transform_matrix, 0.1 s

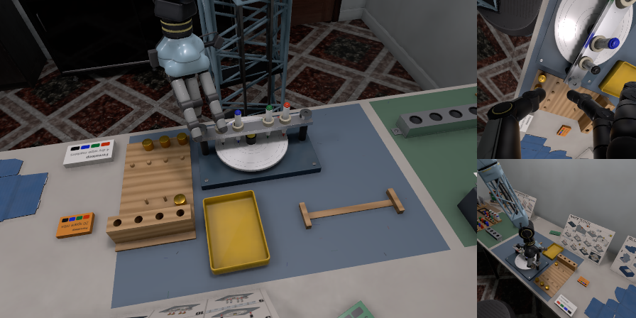R 430 -341 146, 7 -10 -99, 98 19 5, 39, tips 0 -32 176, 30 122 160, 0 30 179, -30 124 157. Base. Camera 1010 -391 620, -62 18 -77, 34 94 -6
matrix: -0.185 0.981 0.067 0.430 0.977 0.190 -0.096 -0.341 -0.107 0.048 -0.993 0.146; gripper: 0.039; thumb: 0.000 -0.032 0.176; index: 0.030 0.122 0.160; middle: 0.000 0.030 0.179; ring: -0.030 0.124 0.157
base: 0.000 0.000 0.000

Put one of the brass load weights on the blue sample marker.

matrix: -0.169 0.984 0.058 0.411 0.984 0.172 -0.048 -0.377 -0.057 0.049 -0.997 0.121; gripper: 0.040; thumb: 0.000 -0.033 0.176; index: 0.030 0.126 0.156; middle: 0.000 0.030 0.178
